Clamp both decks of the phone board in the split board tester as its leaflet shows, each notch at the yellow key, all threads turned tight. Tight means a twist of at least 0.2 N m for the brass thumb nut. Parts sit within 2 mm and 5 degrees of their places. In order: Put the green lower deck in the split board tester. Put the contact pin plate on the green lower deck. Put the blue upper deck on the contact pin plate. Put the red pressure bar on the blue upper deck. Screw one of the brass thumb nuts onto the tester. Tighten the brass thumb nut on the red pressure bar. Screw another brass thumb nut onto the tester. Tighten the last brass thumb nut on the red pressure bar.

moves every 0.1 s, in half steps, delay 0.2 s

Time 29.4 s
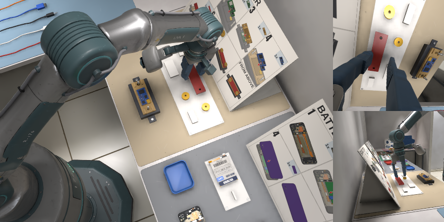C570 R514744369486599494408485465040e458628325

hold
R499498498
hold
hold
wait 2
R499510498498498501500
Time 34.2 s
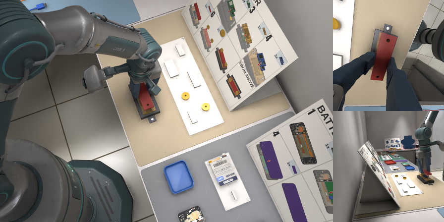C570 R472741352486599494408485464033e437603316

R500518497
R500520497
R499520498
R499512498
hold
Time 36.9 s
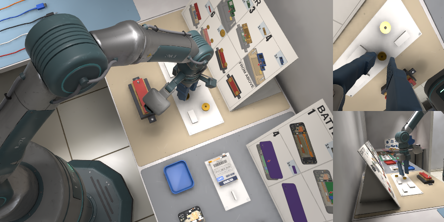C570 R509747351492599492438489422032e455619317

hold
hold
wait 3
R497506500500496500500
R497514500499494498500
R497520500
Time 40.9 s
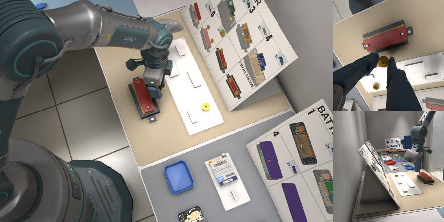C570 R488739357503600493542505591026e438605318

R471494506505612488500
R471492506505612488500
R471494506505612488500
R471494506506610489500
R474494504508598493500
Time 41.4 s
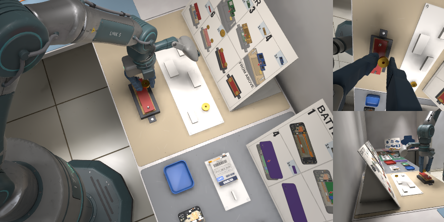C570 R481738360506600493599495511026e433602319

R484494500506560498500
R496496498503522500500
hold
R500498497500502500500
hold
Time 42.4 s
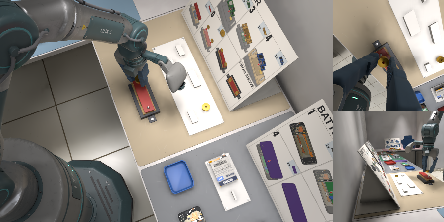C570 R477738361507600494593491463026e431601319

R499498498495396507500
R497498497494390505500
R497496497494388505500
R496496498494388508500
R497496497494388508500
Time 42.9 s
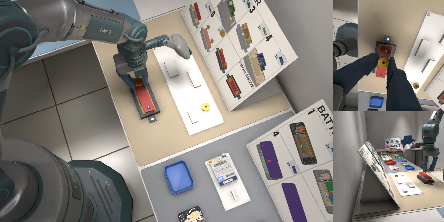C570 R477738361507600493587497549026e430601319

R499498498494390508500
R499498498494390508500
R497498497494388508500
R497496497492388507500
R497496497491388508500
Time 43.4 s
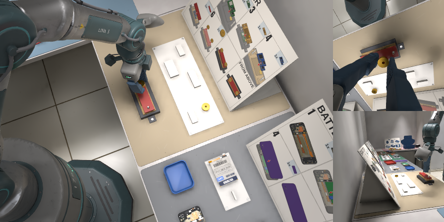C570 R476738361507600494504506600026e430601319

R499496498491388508500
R499498498492388509500
R497498497492388509500
R497498497491388508500
R496496498492388507500
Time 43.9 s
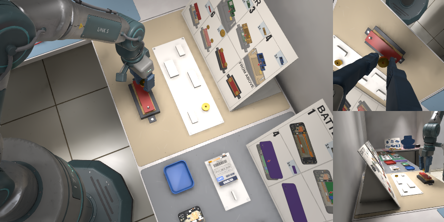C570 R476738361507600494416510554026e430601319

R497496500492388507500
R499496498491388508500
R499498498490388506500
R497498497490388506500
R497496497491388508500
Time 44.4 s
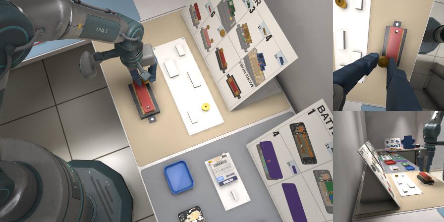C570 R476738361508599493411504456026e430601319

R499496498491388508500
R499496498492388507500
R496498498492386507500
R496496498491388505500
R499498498490392506500
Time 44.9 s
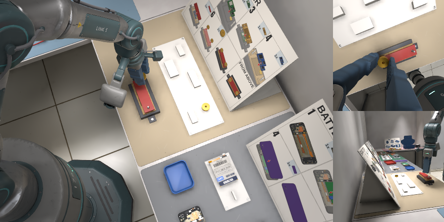C570 R475738361508599493492494400026e429601319

R499500498491402505500
R499510498495430504500
R497518497497460503500
R500514497498484501500
hold
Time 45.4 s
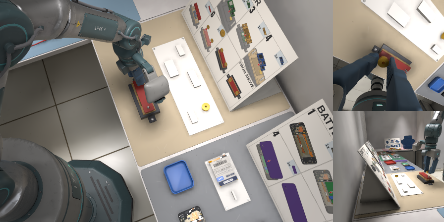C570 R475739361509599493568489427026e430602321

hold
R497498497501498502500
hold
hold
hold
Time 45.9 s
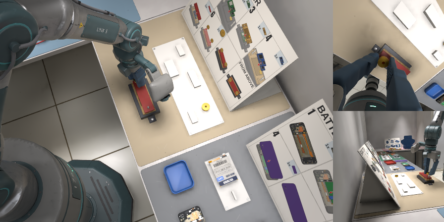C570 R475741361509599493571489431026e430602321

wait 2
R499504498
R499512498499500498500
R499516498
R499514498
hold
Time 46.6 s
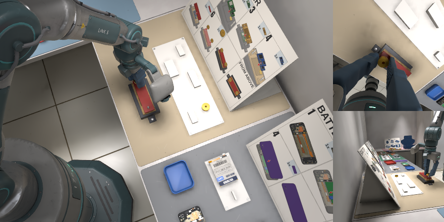C570 R475744361509599492571488431026e431604323

hold
hold
R496498495500530500500
R493498495501562502500
R489498494503592500500
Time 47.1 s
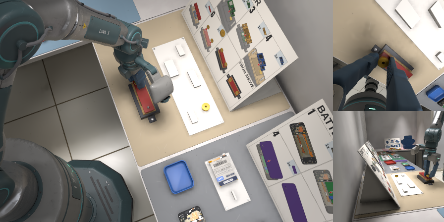C570 R474745361509599492566488426026e432604323

R488498495502610499500
R485498497500622500500
R484498500501622502500
R485498505501622502500
R488498508501622502500
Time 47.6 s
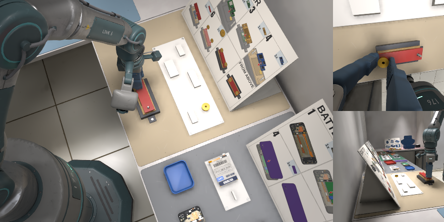C570 R471745361499599490475490404026e433605323

R491498511501622502500
R492498512503622500500
R496498514503624500500
R499498514503624500500
R502498514503622500500
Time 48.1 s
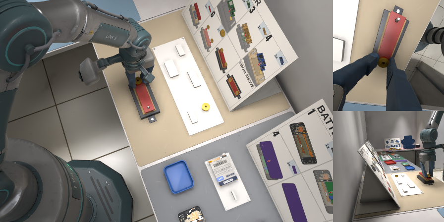C570 R469745363491600498402490481025e435605322

R506498513503622500500
R510498512503622500500
R512498508502622499500
R512498505502622499500
R513498502502620499500
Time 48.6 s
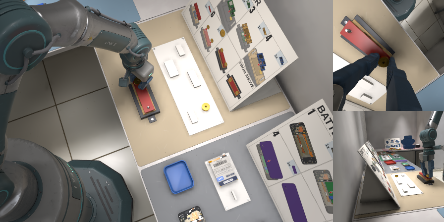C570 R471745367494599509440490579024e435604320

R513498500502616499500
R511498498502612499500
R512498495502610499500
R510498494502608499500
R509498492502608499500
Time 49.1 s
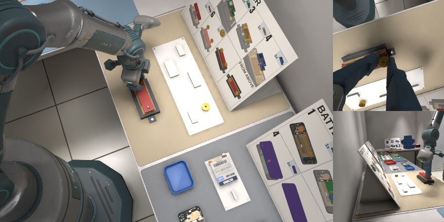C570 R474745367505599510539489591024e433603320

R508498491502606499500
R506498489502600499500
R503498492500582497500
R502498493499558498500
R502498496500530500500
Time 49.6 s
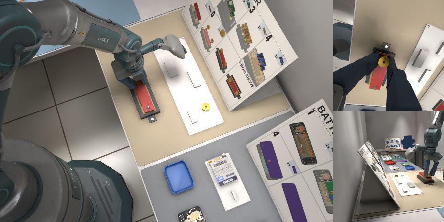C570 R476745364512599503596488526024e432603321

hold
hold
R500498500500498500511
hold
hold
hold
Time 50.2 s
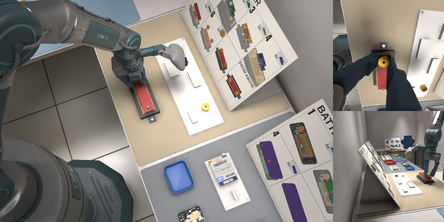C570 R476745364512599501598488513024e432603322

R500498497500496500500
R503496500500480500500
R504496505500458500500
R499498508500426500500
R494498511500402500500
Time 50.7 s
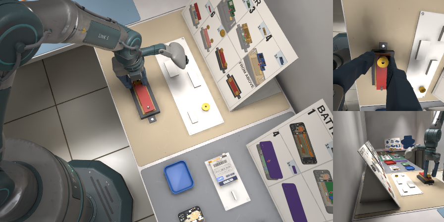C570 R476745365511599502597488523035e432603321

R491498511500392500500
R488496508501390502500
R487498506501390502500
R484496503501390502500
R483498502501388502500
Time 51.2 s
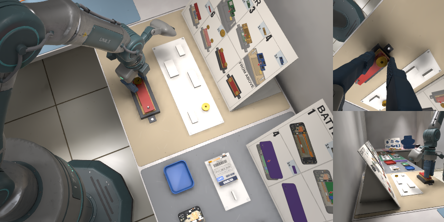C570 R475745368506599509542489590035e433603321

R482498497501386502500
R481498493500384500500
R484496490500384500500
R487498488498386501500
R490498485498386501500
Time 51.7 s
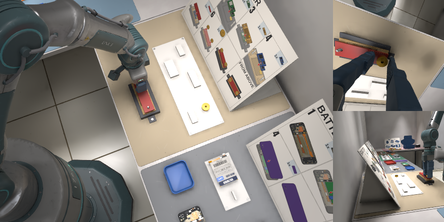C570 R470745368496599509444490582035e434604321

R493498482498384501500
R494496481498384501500
R497498481498386501500
R503498482498386501500
R506498482498386501500
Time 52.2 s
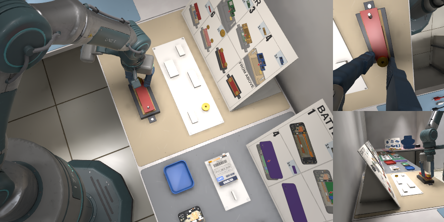C570 R468745364491600500401491492035e435605322

R507496483500386500500
R510496487499386498500
R514498488499384498500
R516498491499384498500
R516498494499386498500
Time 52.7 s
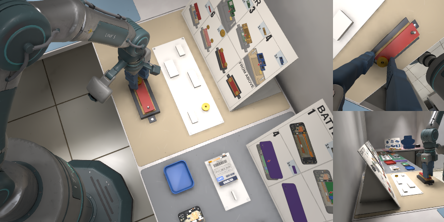C570 R470745360496600491457490410035e434605323

R516496500499386498500
R515496503500388500500
R510496505500410500500
R504498505499436498487
R500498503500466497500
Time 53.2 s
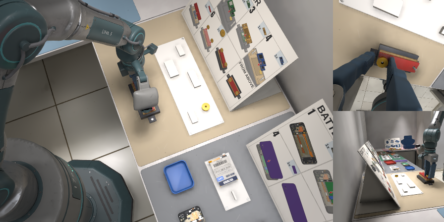C570 R475745360506599491555489417035e432604323

R500498500502488499500
hold
R500496497500504500500
R496496495500528500500
R493498492500558500495
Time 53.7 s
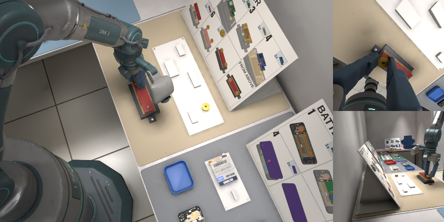C570 R475745361509599493572488431025e432604323

R491498492500588500500
R486498493500610500500
R485498497503620500500
R484498500503622500500
R485498505501622502500
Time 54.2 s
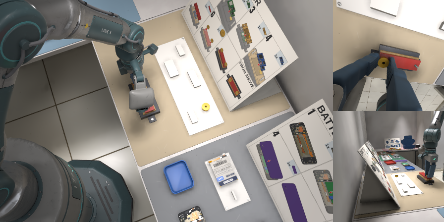C570 R473745361503599489510489401025e433605324

R487498506501622502500
R489498509501622502500
R492498512501622502500
R495498512502622499500
R499498514502622499500
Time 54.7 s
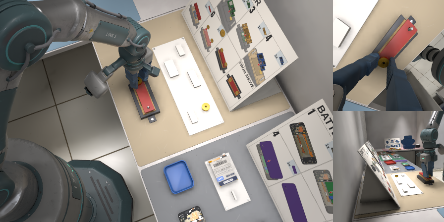C570 R469745362492599494415490448024e435606323

R502498514503622500500
R505498515503622500500
R508498512502620499500
R511498509502620499500
R512498508503622497500
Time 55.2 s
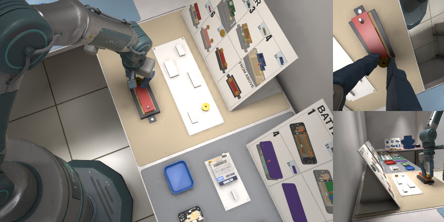C570 R469745366491599505416490554024e435605321

R515498505503622497500
R515498503502618499500
R514498498502612499500
R515498495500608497500
R512498492500608497500
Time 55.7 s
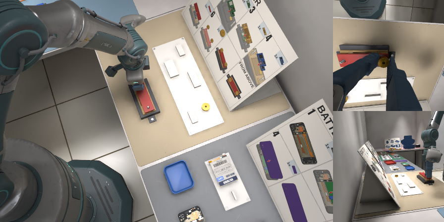C570 R473745367501599511509489599025e434603320

R511498491502606499500
R509498489502606499500
R508498488500602497500
R505498488500584497500
R502498490500560497500
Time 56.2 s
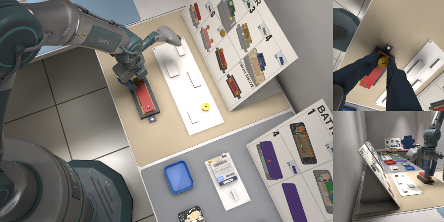C570 R475745365510599506587489547025e432603321

R500498494500530500500
R502498496500510500500
hold
hold
R502498499499498498511
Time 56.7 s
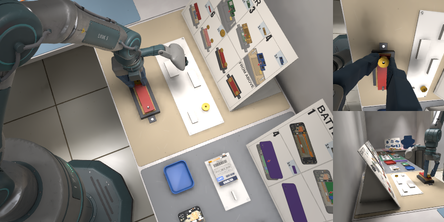C570 R476745364512599502599488512025e432603322

hold
hold
hold
hold
hold
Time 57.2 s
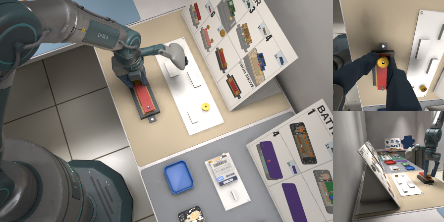C570 R476745364512599501598488513036e432603322

R499496498500496500500
R503496500500482500500
R503498503500462500500
R501498507501430502500
R495498510501404502500
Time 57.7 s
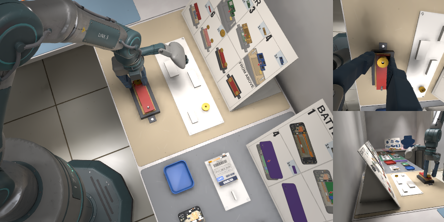C570 R476745365512599502597488522036e432603322

R491496511500392500500
R487498509500390500500
R485498507501390502500
R484498503501390502500
R484496500501388502500
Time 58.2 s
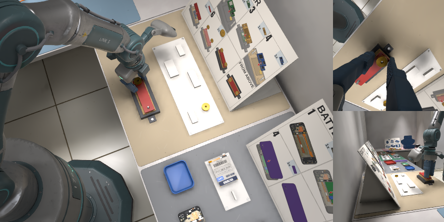C570 R474745368506599509544489589036e433603321

R483496499501386502500
R482498494500384500500
R484498490500384500500
R485498486498384501500
R488498484498386501500
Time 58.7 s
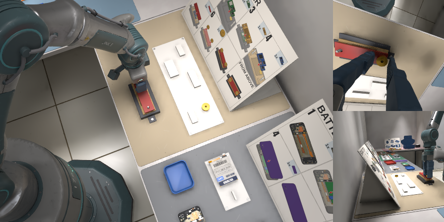C570 R470745368496599510446490584036e434604321

R491498484498386501500
R494498481498386501500
R499498480498384501500
R503496482498384501500
R504496483498386501500
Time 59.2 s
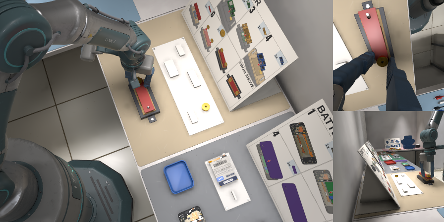C570 R468745364490600500401490495036e435605322

R507498483500386500500
R511498485499386498500
R514498488499386498500
R515498493499386498500
R516498494499386498500
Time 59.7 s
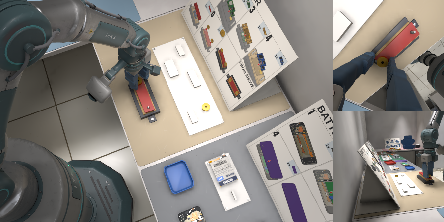C570 R470745360496599491455490411036e434605323

R517496498499386498500
R515496503500386500500
R510496505500406500500
R504498505499432498487
R500498503500462497500
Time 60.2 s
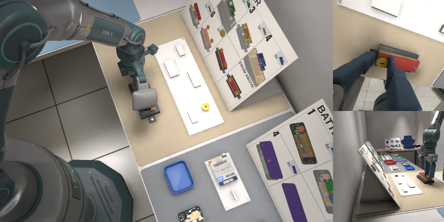C570 R475745360506599491554489416036e433605323

hold
R500496497
R500496497500502500495
hold
R500496497500502500500
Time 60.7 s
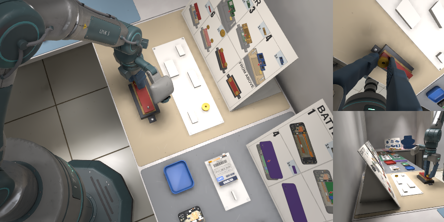C570 R475745361509599493572488431025e432604323

R499496496500524500500
R495496494501554502500
R491496492503586500500
R486496493502610499500
R486496496500622500500
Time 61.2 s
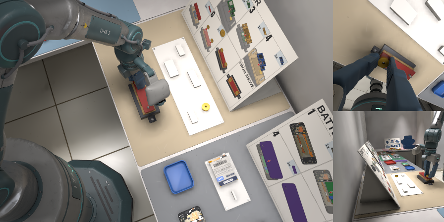C570 R474745361507599491552489415025e432605323

R484496500501624502500
R486498502501622502500
R487498506501622502500
R489498509501622502500
R492498512503622500500
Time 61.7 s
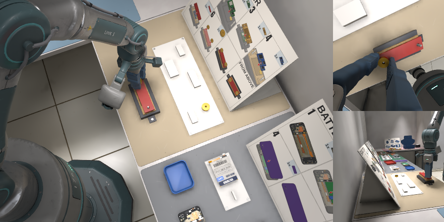C570 R470745361496599491448490415025e434606323

R495496512503622500500
R499496514503622500500
R502498514502622499500
R505498515502622499500
R508496512503622500500
